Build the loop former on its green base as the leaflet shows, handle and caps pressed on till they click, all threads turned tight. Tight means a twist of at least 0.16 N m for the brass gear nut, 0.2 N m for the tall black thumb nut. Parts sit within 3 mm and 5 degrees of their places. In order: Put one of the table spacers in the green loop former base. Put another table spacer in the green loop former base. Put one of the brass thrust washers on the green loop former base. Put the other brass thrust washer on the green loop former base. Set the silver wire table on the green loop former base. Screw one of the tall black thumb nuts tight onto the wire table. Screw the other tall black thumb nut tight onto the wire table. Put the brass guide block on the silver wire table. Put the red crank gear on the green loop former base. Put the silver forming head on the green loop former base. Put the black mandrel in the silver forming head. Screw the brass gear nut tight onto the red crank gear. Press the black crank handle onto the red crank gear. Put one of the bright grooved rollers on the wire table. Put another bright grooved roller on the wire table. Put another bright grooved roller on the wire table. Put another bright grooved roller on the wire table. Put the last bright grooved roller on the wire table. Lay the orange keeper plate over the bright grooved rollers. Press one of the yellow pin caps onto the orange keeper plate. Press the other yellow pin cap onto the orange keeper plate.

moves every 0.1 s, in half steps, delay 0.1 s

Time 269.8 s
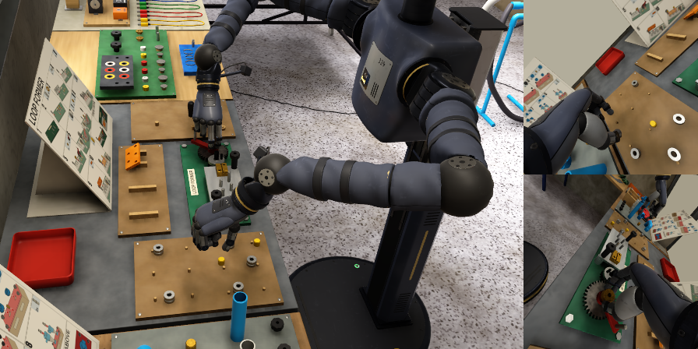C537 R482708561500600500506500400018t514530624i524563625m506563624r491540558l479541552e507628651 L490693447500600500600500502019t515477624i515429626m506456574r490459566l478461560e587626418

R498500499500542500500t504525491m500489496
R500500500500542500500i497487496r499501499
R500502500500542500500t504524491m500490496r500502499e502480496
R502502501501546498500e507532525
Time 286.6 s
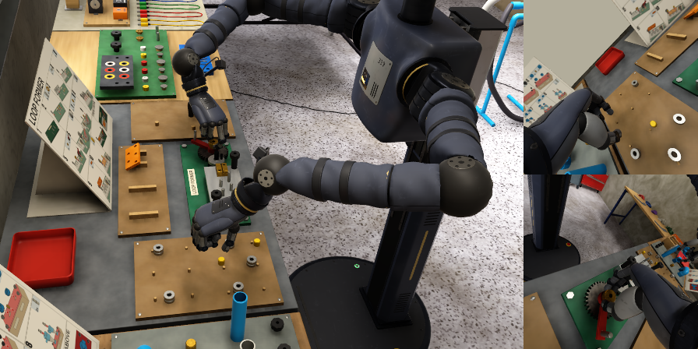C537 R483709562501600501561500421017t515531624i523561624m505565625r490541557l479541552e503636642 L490694447501600500600499502019t515477624i515429626m506456574r490459566l478461560e587626418

hold
R495498496t506534485m500481491r500502499
R497498497500506500500
R497498497499532502500
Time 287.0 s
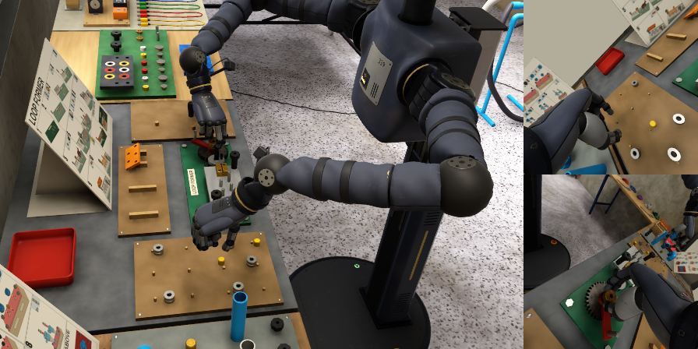C537 R483709562501600500552499414017t512531624i523561624m506566625r490542556l478542551e504635645 L490694447500600500600500502019t515477624i515429626m506456574r490459566l478461560e587626418

R497498497499556502500
R497498497500546500500
Rt510534485m497480491
hold
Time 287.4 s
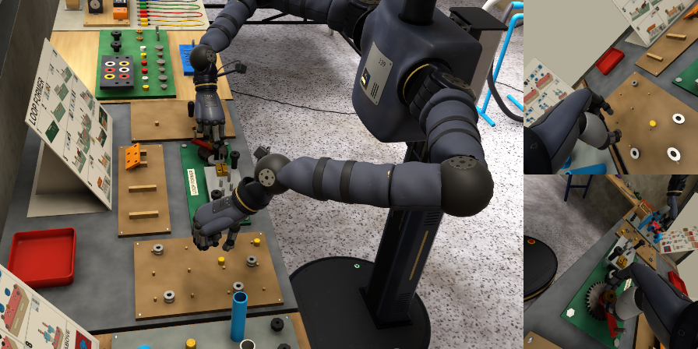C537 R483709562501600500526499403017t509531623i523560624m508566625r490543556l478542551e507633650 L490693447500600500600500502019t515477624i515429626m506456574r490459566l478461560e587626418

Rt513534484i498488495
R494498498499504502500e499490497
R494498498501524503500
R497498497501542503500i497486494
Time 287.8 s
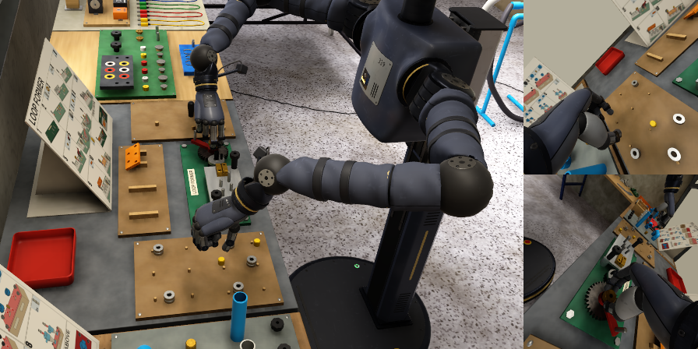C537 R483709562501600499524499403017t511531623i524561624m504565625r490543556l478542551e507632650 L490694447500600500600500502019t515477624i515429626m506456574r490459566l478461560e587626418

R497498497500532500500
R496498498500514500500
hold
Rt513534485m501481491
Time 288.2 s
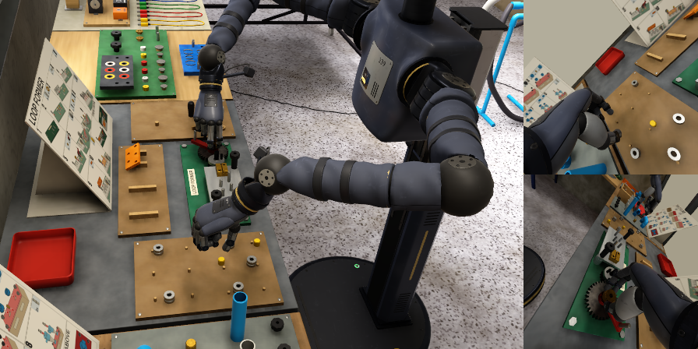C537 R483709562501600500504500400017t510531623i524561624m504565625r490543556l478542551e508628652 L490694447500600500600500502019t515477624i515429626m506456574r490459566l478461560e587626418

R496498498499504502500
R496498498501524503500t514534484i497486495
R496498498502542501500e503468499
R496498498500532500500
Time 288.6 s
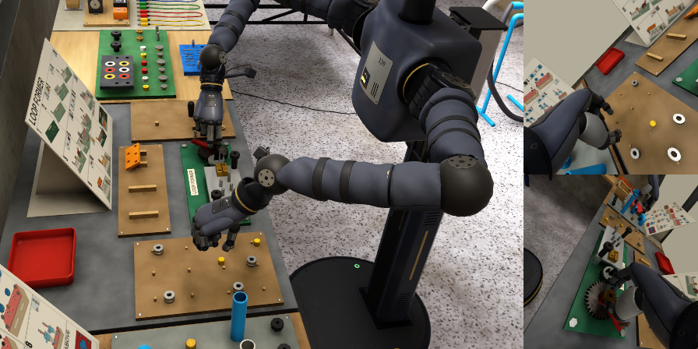C537 R483709562500600500497500400017t510531623i525561624m505565625r490543556l478542551e508627652 L490694447501600500600500502019t515477624i515429626m506456574r490459566l478461560e587626418

R496498498500514500500t515535484
hold
hold
R496498498502520501500t516535483i496485494e500482496
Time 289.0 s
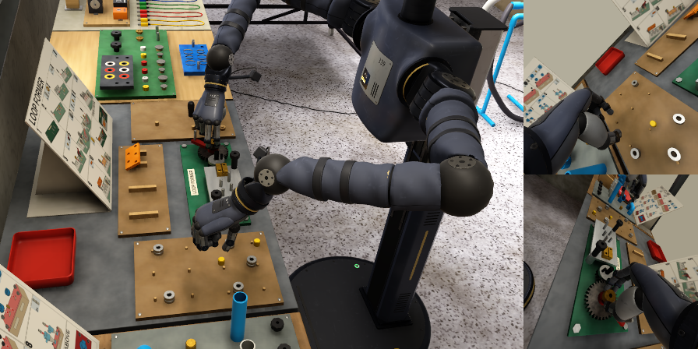C537 R483709562501600500483500401017t510531623i525560624m506565625r490543556l478542551e508624652 L490694447500600500600500502019t515477624i515429626m506456574r490459566l478461560e587626418

R498498499502540501500e502488501
R496498498499536502500
R496498500499520502500t517536483
Rt496530486m500481492
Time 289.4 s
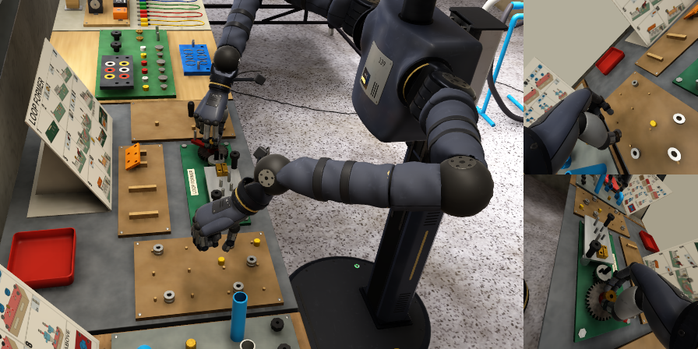C537 R484709561501600499466500406009t524537622i523557623m505565625r490543556l478542551e509623652 L490693447500600500600500502019t515477624i515429626m506456574r490459566l478461560e587625418

Rt493514494i498488496m500483493
Rt496513494
Rt495508496i499491497m499487494r500500501l500500501
Rt492491503i500501499m499498497r500500503
